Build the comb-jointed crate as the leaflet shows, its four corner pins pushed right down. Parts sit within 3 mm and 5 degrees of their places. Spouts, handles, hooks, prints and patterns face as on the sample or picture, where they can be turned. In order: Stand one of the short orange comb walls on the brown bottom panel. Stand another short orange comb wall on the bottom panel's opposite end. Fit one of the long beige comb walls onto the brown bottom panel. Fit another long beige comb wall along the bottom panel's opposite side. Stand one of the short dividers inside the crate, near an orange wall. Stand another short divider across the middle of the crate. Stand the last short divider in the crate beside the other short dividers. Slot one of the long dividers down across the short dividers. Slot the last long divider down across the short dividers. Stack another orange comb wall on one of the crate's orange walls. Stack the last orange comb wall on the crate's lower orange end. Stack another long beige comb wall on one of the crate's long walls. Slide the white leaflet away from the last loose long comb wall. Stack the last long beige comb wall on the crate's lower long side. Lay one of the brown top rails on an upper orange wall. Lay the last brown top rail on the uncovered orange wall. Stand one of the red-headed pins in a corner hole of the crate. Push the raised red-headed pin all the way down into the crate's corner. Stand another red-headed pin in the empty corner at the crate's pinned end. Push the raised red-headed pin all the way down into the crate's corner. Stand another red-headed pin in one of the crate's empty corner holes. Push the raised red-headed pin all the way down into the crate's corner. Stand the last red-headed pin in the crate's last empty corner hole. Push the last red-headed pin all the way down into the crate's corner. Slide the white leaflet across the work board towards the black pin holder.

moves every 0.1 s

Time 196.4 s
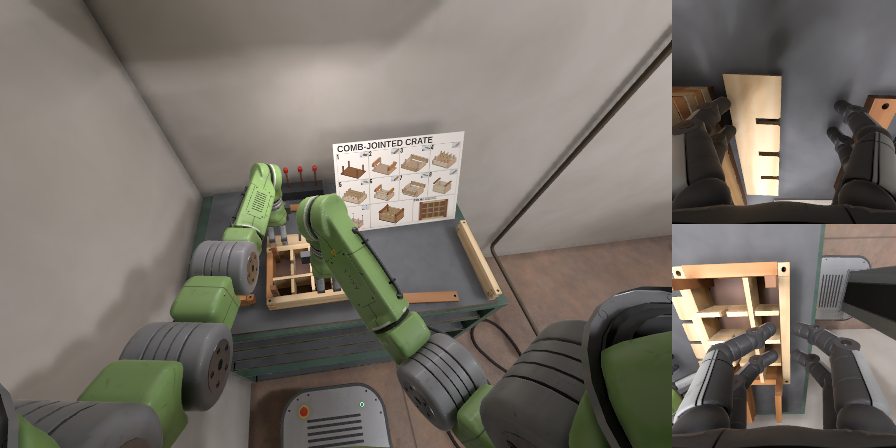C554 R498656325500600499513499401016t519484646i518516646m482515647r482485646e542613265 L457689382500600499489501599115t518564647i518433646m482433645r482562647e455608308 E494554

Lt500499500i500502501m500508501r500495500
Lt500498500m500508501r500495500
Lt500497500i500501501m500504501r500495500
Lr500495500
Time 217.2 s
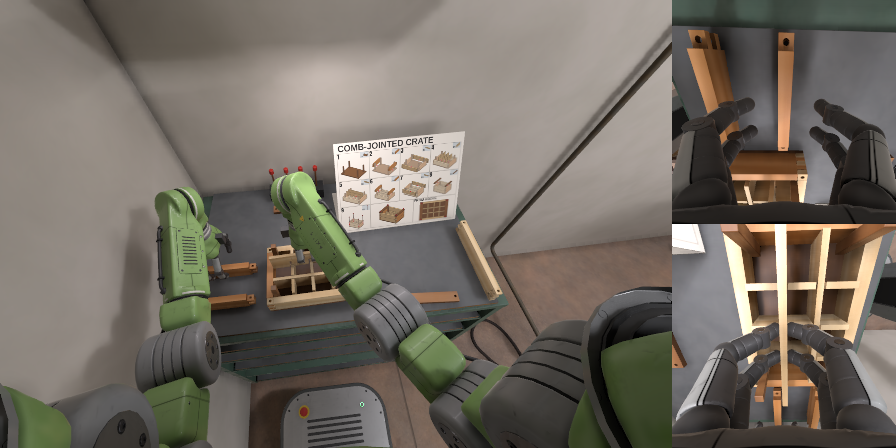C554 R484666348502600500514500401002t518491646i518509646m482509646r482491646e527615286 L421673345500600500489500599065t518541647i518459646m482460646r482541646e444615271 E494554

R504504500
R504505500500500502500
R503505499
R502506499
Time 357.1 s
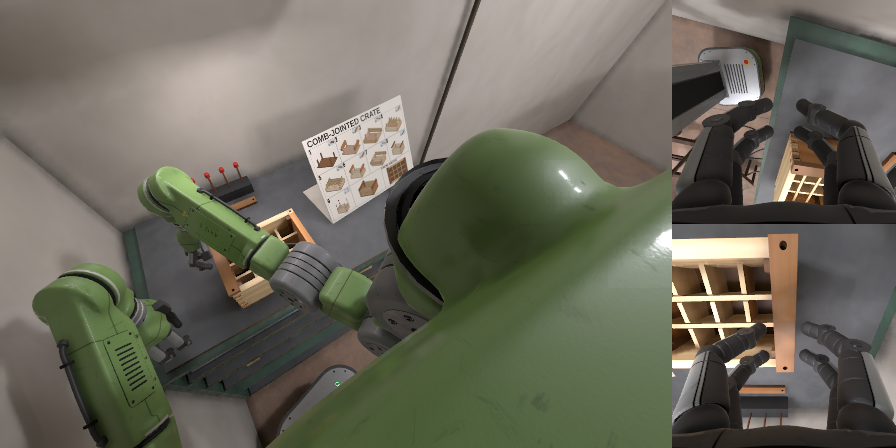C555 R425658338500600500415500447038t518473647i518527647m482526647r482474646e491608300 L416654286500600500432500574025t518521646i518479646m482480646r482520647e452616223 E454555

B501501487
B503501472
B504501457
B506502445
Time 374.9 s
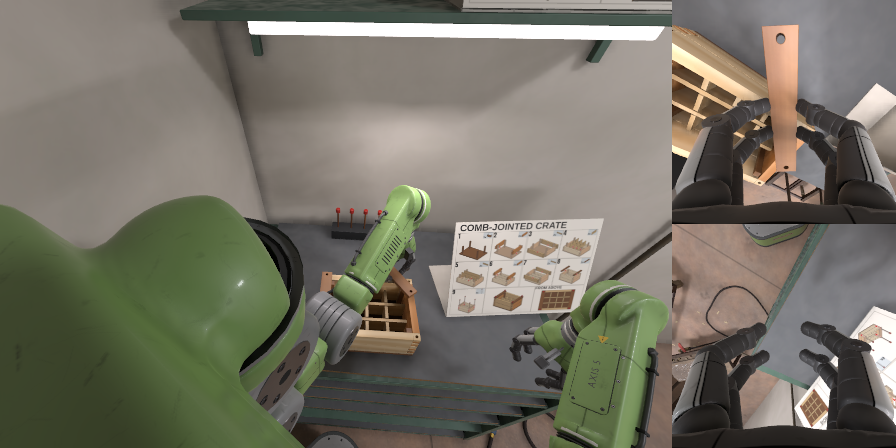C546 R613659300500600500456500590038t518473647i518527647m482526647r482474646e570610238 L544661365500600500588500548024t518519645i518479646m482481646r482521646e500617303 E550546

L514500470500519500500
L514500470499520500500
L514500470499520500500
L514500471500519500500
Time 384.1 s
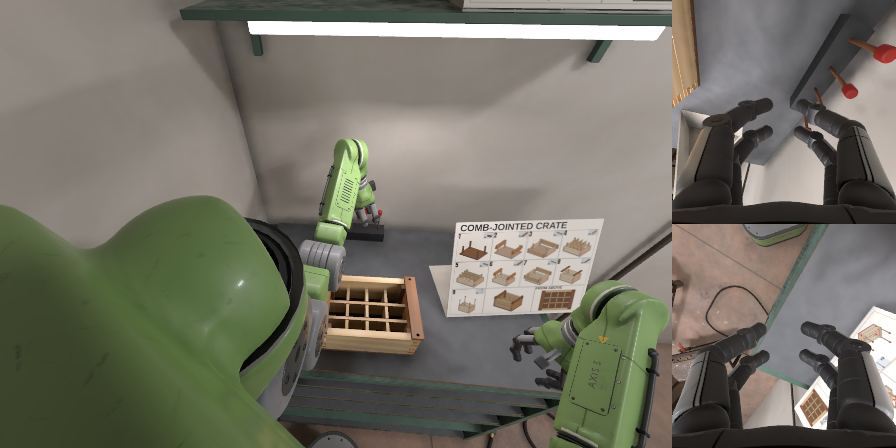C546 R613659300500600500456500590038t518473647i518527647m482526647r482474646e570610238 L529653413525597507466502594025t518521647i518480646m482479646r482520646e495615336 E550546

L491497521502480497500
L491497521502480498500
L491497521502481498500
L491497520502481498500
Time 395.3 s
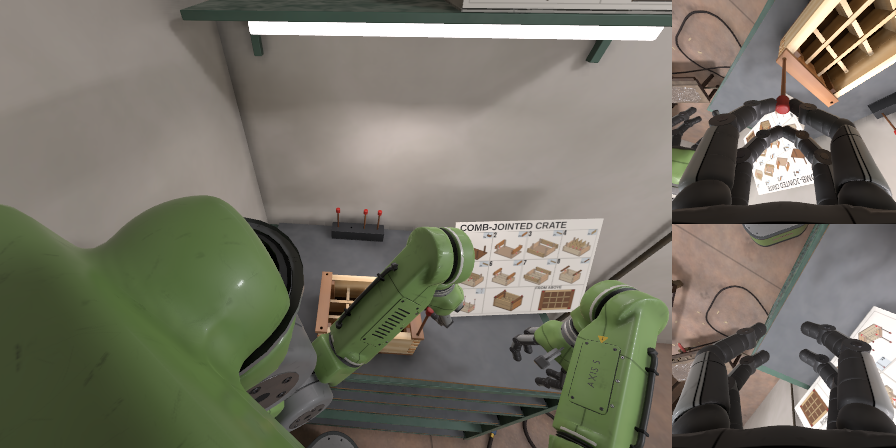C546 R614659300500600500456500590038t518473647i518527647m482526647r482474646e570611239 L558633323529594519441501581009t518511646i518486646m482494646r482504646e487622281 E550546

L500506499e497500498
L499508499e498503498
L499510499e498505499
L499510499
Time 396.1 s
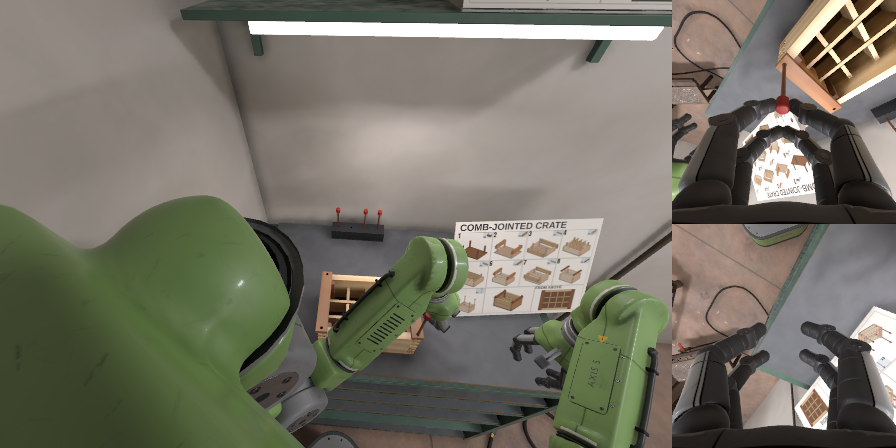C546 R614659300500600500456500590038t518473647i518527647m482526647r482474646e570611239 L558638323529594519441501581009t518511646i518486646m482494646r482504646e485624280 E550546

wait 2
Lt500492496i500513495m500514493r500486493
L500502500t501500500i500501500m500501500r500499500
Lt500501500i500499500m500499500r500501500
L499501499t500501500i500498500m500499500r500501500
L499499499t500501499m500499499r500501499
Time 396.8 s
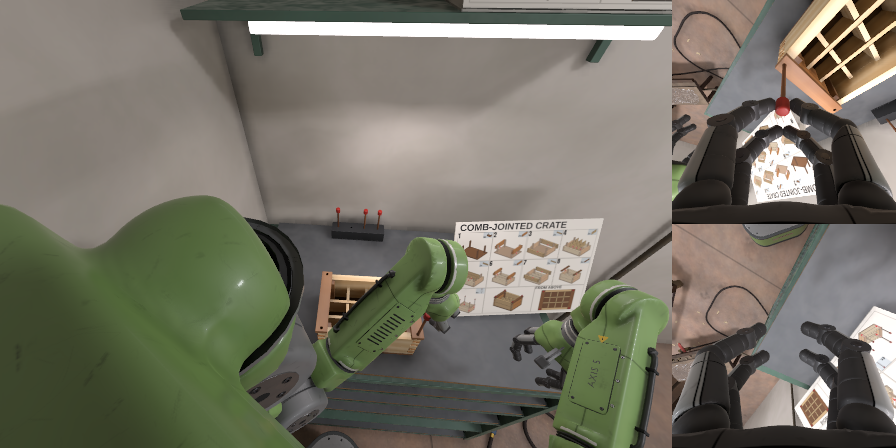C546 R614659300500600500456500590038t518473647i518527647m482526647r482474646e570611239 L557639323529594519441501581014t519513646i518483646m482492647r482506647e484625280 E550546

Lt500502499i500498499m500498499r500502499
Lt500507500i500493500m500490500r500510500
Lm500490500r500512500
Lt500503501i500496501
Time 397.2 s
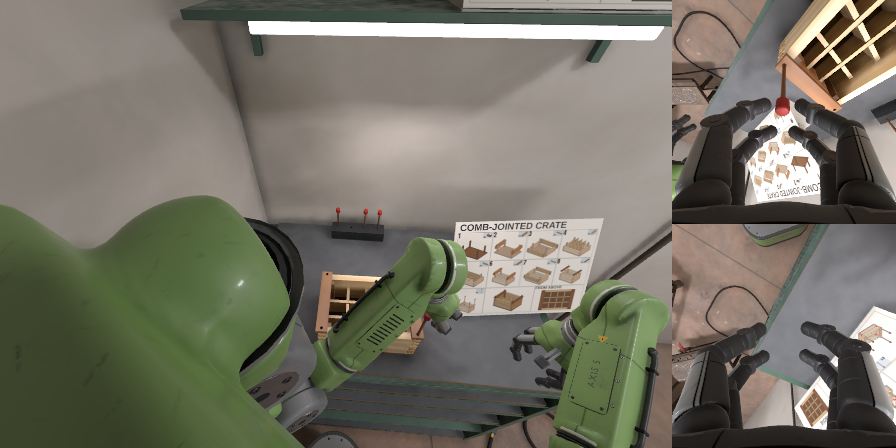C546 R614659300500600500456500590038t518473647i518527647m482526647r482474646e570611239 L558639323529594519441501581026t519519646i518477646m482483646r482515647e485625280 E550546

Li500500501
L499498499i500503500
L499497499i500504500
L499493499
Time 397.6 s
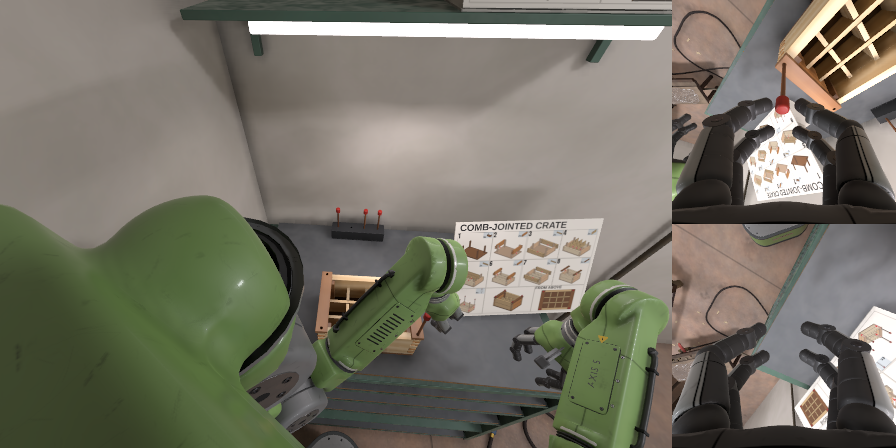C546 R614659300500600500456500590038t518473647i518527647m482526647r482474646e570611239 L557638323529594519441501581023t519519647i518480647m482481646r482519647e485624280 E550546

L500489498
L501486496
L504487493
L505490491
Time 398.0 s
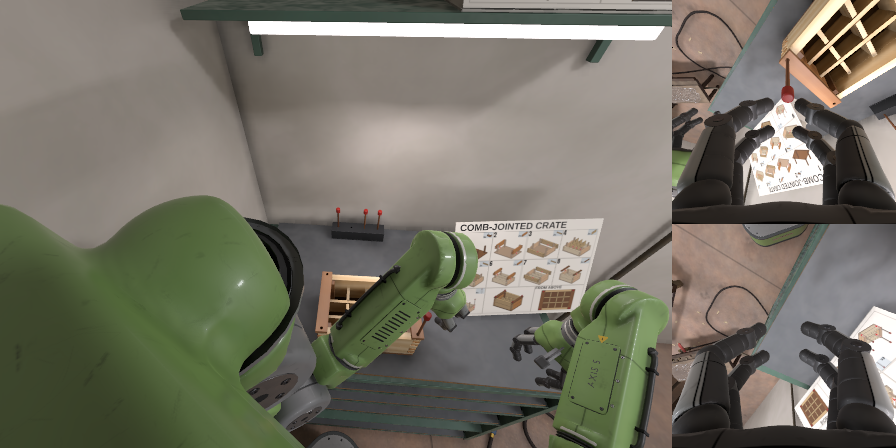C546 R614659300500600500456500590038t518473647i518527647m482526647r482474646e570611239 L559633321529594519441501581022t519519647i518481647m482481646r482519647e486621281 E550546

L506495489
L505501491
L503507495
L500511499e497505498
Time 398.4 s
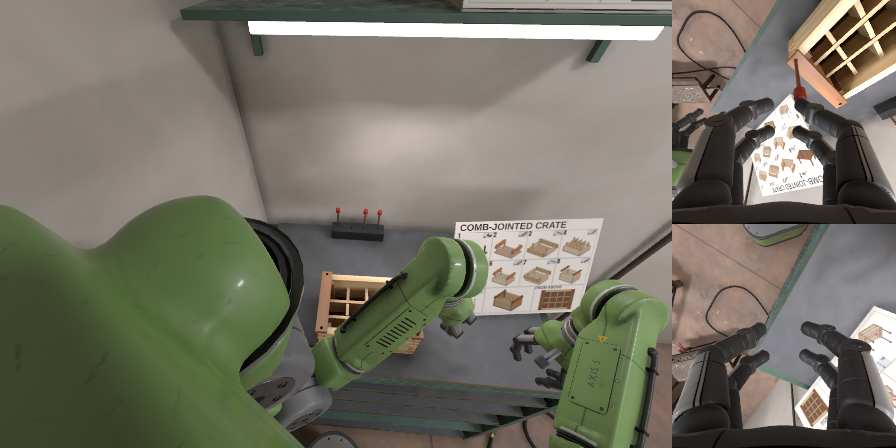C546 R614659300500600500456500590038t518473647i518527647m482526647r482474646e570611239 L561634319529594520441501581022t519519647i518481647m482481646r482519647e487621281 E550546

L499514499500500500500e494505497
L499518499e493507497
L500520499t500502501
L500519499
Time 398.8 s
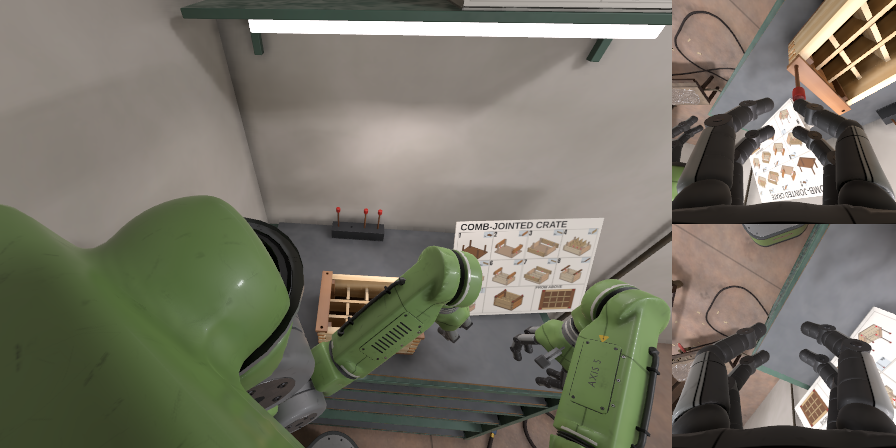C546 R614658301500600500456500590038t518473647i518527647m482526647r482474646e570611239 L561640319528594520441501581021t518518646i518481647m482481646r482519647e485623280 E550546

L499517499
L499515499t500503501
L499513499
L499509499
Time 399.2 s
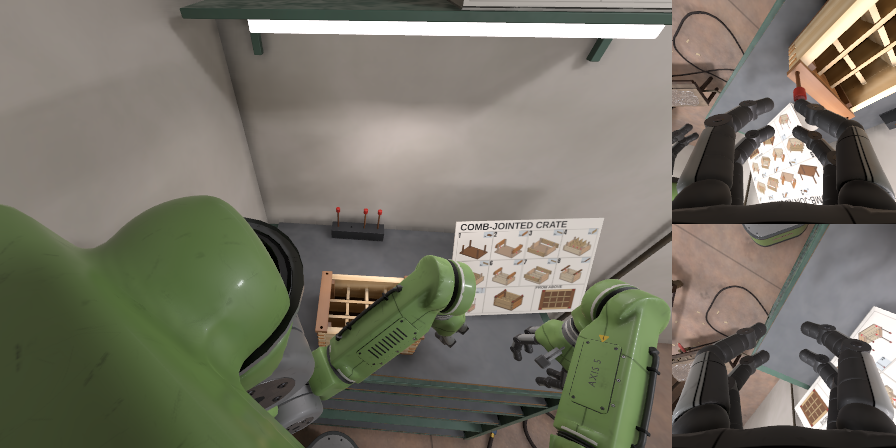C546 R614658301500600500456500590038t518473647i518527647m482526647r482474646e570611239 L561645319528594520441501581022t518519646i518481647m482481646r482519647e483626279 E550546

L499505499
hold
hold
L499506499
L499511499
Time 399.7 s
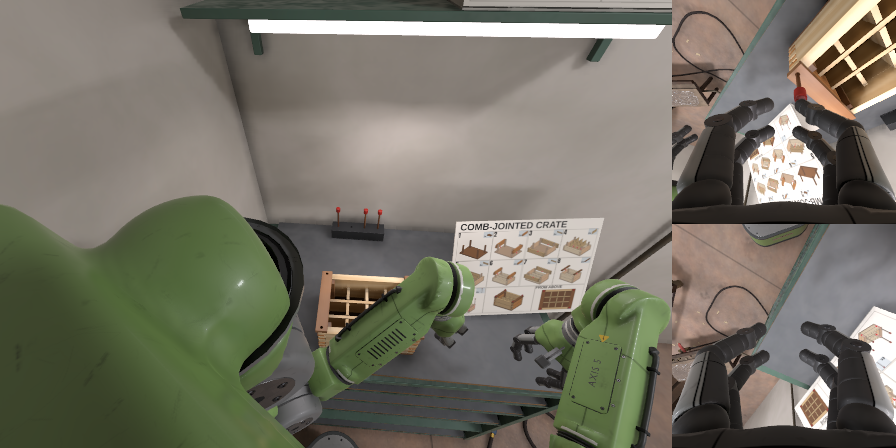C546 R614658301500600500456500590038t518473647i518527647m482526647r482474646e570611239 L561646319528594520441501581022t518519647i518481647m482481646r482519647e483627279 E550546

L499516500
L500518499t501502501
L499518499
L499517499
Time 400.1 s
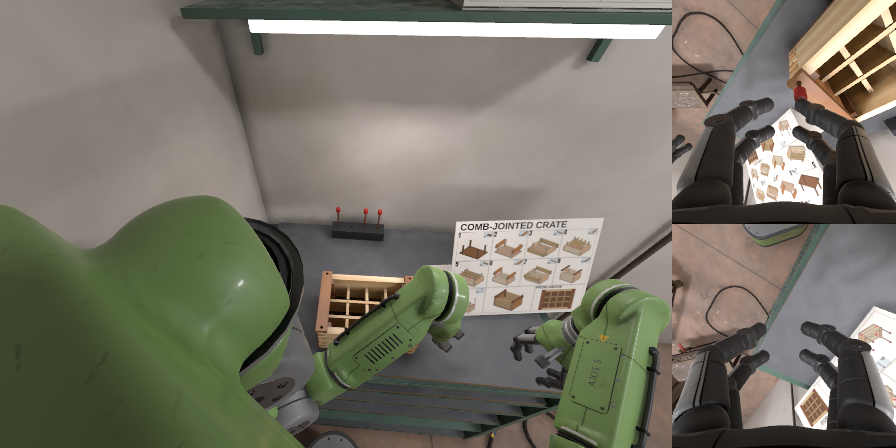C546 R614658301500600500456500590038t518473647i518527647m482526647r482474646e570611239 L561653319528594520441501581023t519519647i518481647m482481646r482519647e481630278 E550546

L499515500
L499512499
L499509499
L499507499
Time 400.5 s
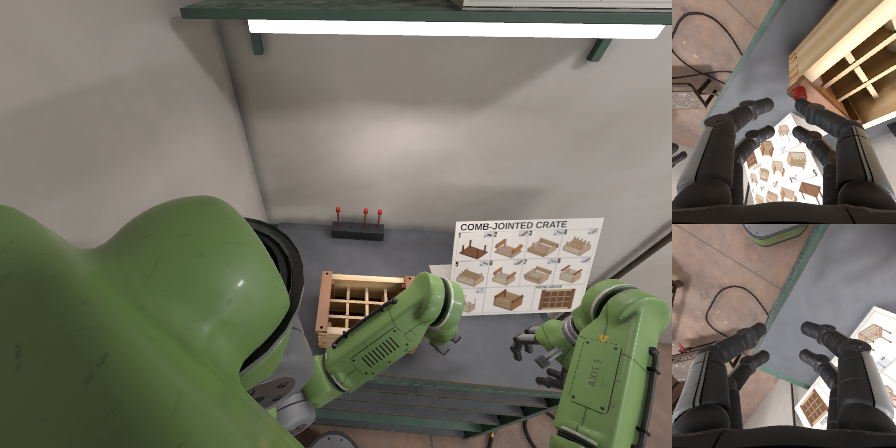C546 R614658301500600500456500590038t518473647i518527647m482526647r482474646e570611239 L561657319528594520441501581022t519519647i518481647m482481646r482519647e480632278 E550546

Lt500502501
L499506499
hold
hold
L498499501t500505501i500498500m500498500r500502500
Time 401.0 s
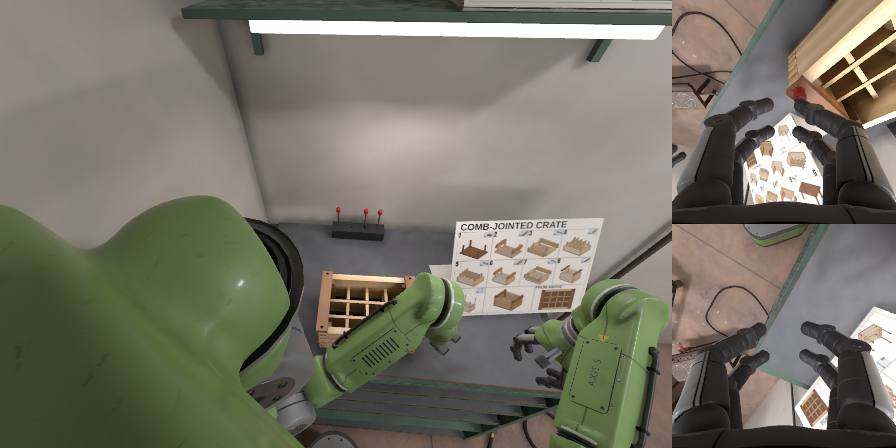C546 R614658301500600500456500590038t518473647i518527647m482526647r482474646e570611239 L561657319528594520441500581022t518518646i518481647m482481646r482519647e480632278 E550546

L496493505499499500500
L492486517499497500500r500502500
L486484529499495500500t500499500
L480488540499493501500
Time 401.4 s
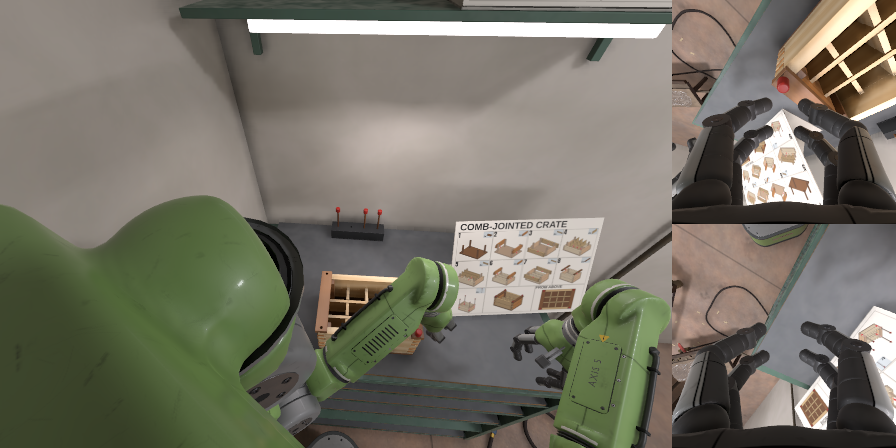C546 R613658300500600500456500590038t518473647i518527647m482526647r482474646e570611239 L558653326527594520438501579028t518523647i518479647m482479646r482521647e482630279 E550546

L477494546499492502500
L476498550499491502500
L476500551499491502500
L476500551499491502500
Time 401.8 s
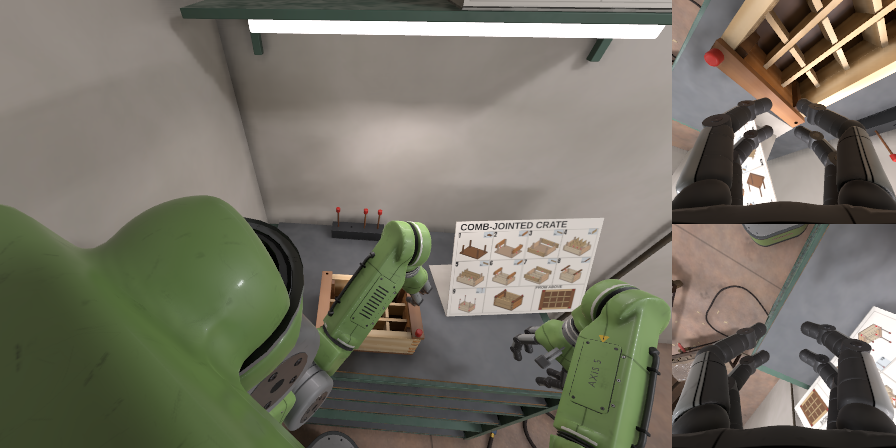C546 R614658300500600500456500590038t518473647i518527647m482526647r482474646e570611239 L548651347522595520429502570026t518521647i518479647m482479646r482521647e487628285 E550546

L476499551499491502500
L476499551499491502500
L476499550499491502500
L476499550499491502500
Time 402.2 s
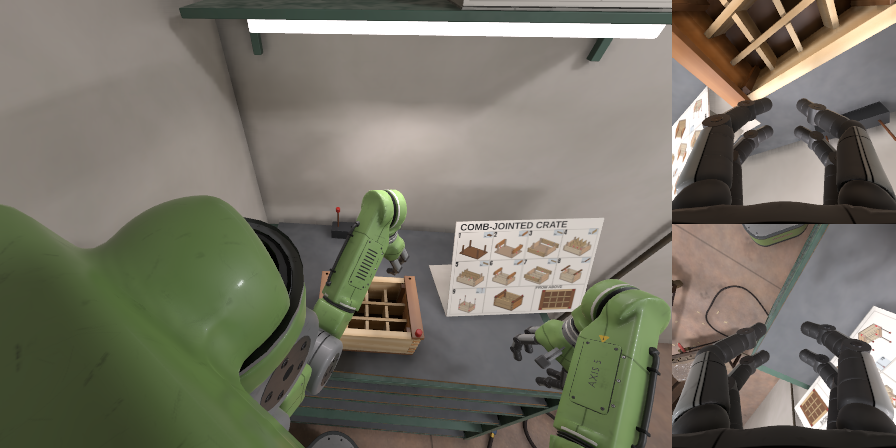C546 R613658300500600500456500590038t518473647i518527647m482526647r482474646e570611238 L538651368517596520421502561026t518521647i518479647m482479646r482521647e492625296 E550546

L476499550499492502500
L476499551499492502500
L476499551499491501500
L477499551499491501500
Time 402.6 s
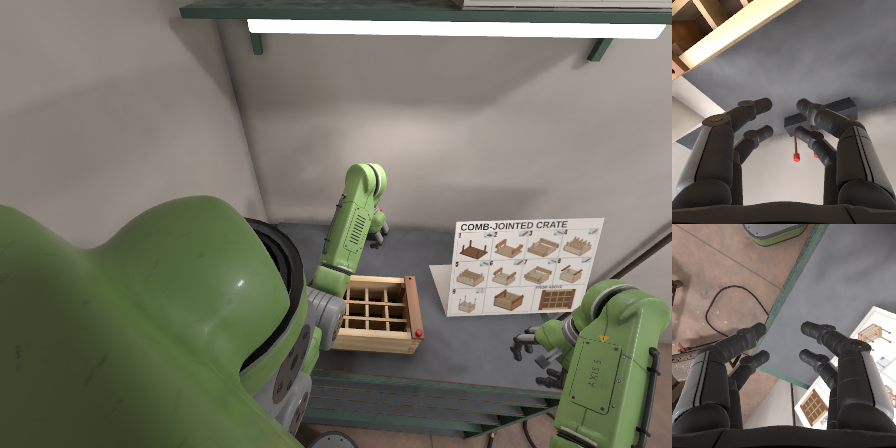C546 R613658300500600500456500590038t518473647i518527647m482526647r482474646e570611238 L529652388513597519415502552026t518521647i518479647m482479646r482521647e494621312 E550546

L477499550499491501500
L476499550499491502500e500478541
L477499550499491501500
L477498550499491501500
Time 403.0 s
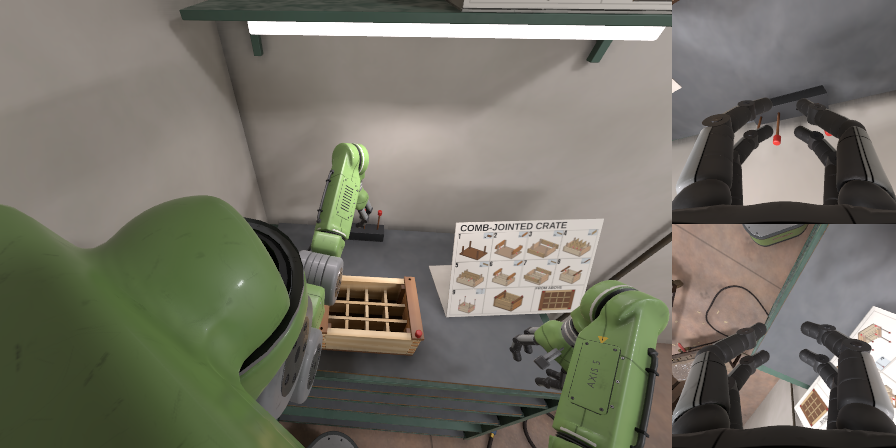C546 R613659300500600500456500590038t518473647i518527647m482526647r482474646e570611238 L519652409509598517409502541026t518521647i518479647m482479646r482521647e494613330 E550546

L477499549499491501500
L480500545499492501500
L484503538499494501500
L489506526500496500500
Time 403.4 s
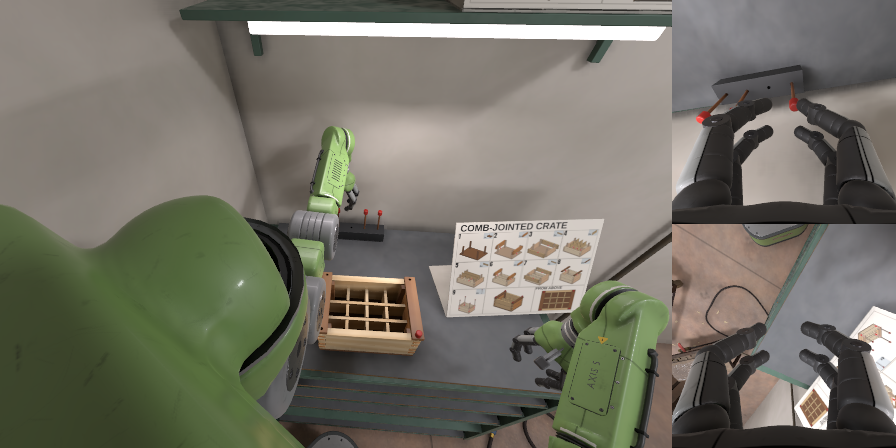C546 R613659300500600500456500590038t518473647i518527647m482526647r482474646e570611237 L509654431506599513404502529026t518521647i518479647m482479646r482521647e492600347 E550546

L494506514501497500500
L498504504
hold
L501499498
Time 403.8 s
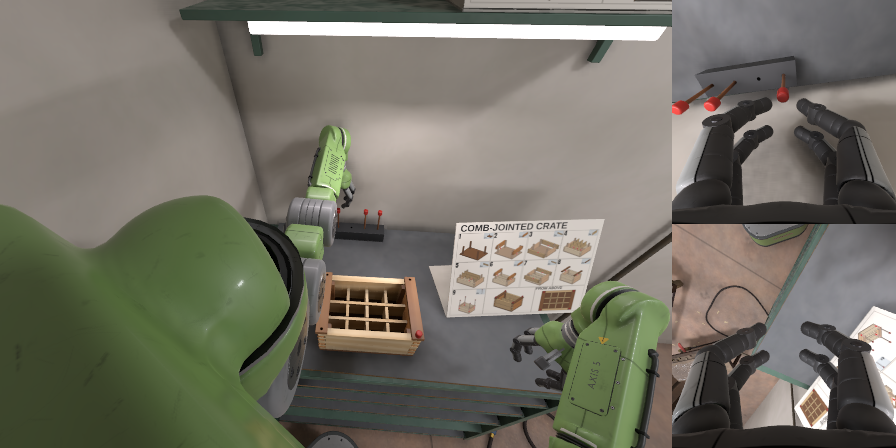C546 R614659300500600500456500590038t518473647i518527647m482526647r482474646e570611237 L507656435506599514403502526026t518521647i518479647m482479646r482521647e492597350 E550546

hold
hold
hold
hold
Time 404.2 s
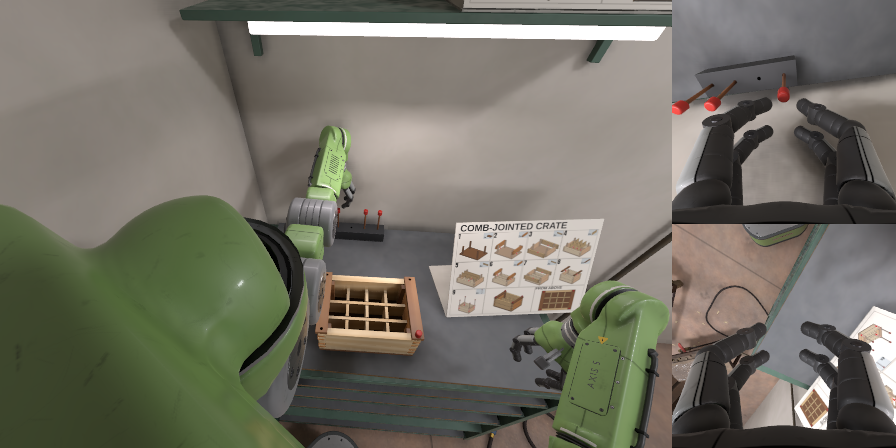C546 R613659300500600500456500590038t518473647i518527647m482526647r482474646e570611238 L507656436505599514403502526026t518521647i518479647m482479646r482521647e492598350 E550546

hold
L500498497
hold
hold
L500498498
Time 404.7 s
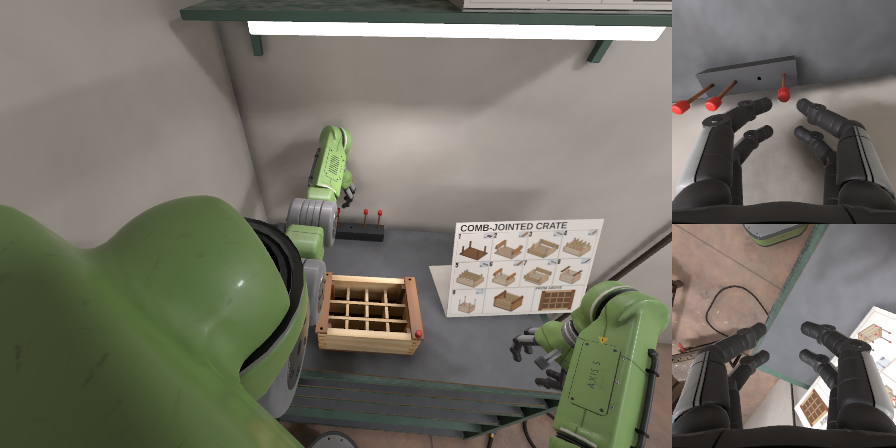C546 R613659300500600500456500590038t518473647i518527647m482526647r482474646e570611238 L507656436505599514404502526026t518521647i518479647m482479646r482521647e492598350 E550546

hold
hold
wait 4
L500502498
L501506498
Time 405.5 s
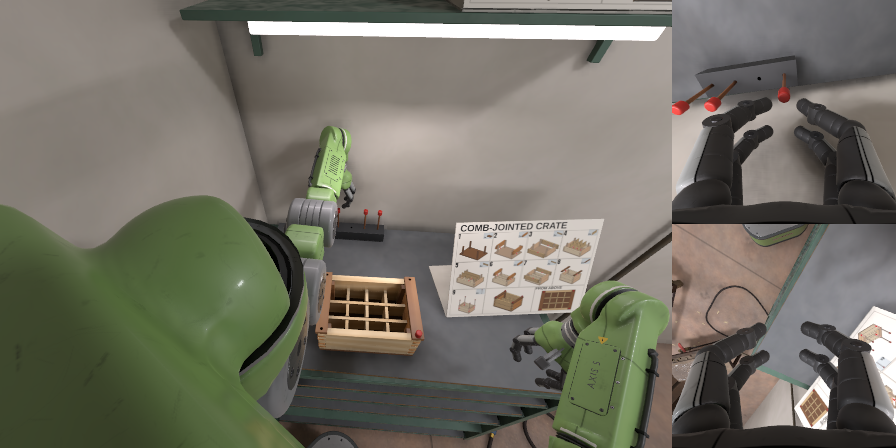C546 R613659300500600500456500590038t518473647i518527647m482526647r482474646e570611238 L507657436505599514403502526026t518521647i518479647m482479646r482521647e492598350 E550546

L501509498
L501511498
L500510498
L500507498
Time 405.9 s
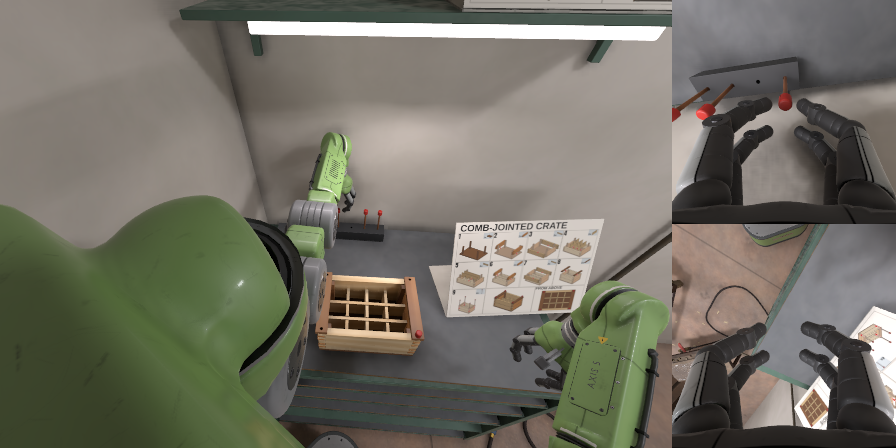C546 R613659300500600500456500590038t518473647i518527647m482526647r482474646e570611237 L508661436505599514404502526026t518521647i518479647m482479646r482521647e492599350 E550546

hold
hold
hold
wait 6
Lt500494500i500505500m500505500r500495500
